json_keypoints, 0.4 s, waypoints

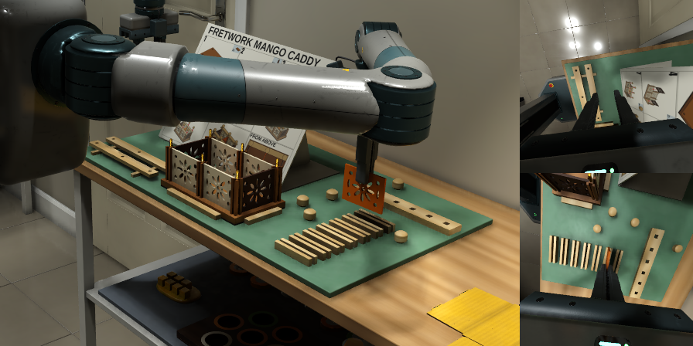R 593 -326 124, -1 0 -100, 100 6 -1, 3. L 518 263 166, 0 0 -100, 100 -1 0, 38. Camera -596 -1293 747, 64 67 -38, 74 -67 5
{"right": {"points": [593.7, -325.4, 244.4, 581.5, -326.4, 124.4, 604.3, -325.1, 124.3]}, "left": {"points": [518.1, 263.1, 286.4, 547.0, 263.2, 166.4, 489.0, 263.6, 166.5]}}

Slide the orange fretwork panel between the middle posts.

{"right": {"points": [552.8, -229.7, 317.8, 543.3, -235.9, 197.9, 560.0, -224.8, 197.7]}, "left": {"points": [518.1, 263.6, 286.3, 547.0, 263.5, 166.2, 489.1, 264.0, 166.3]}}
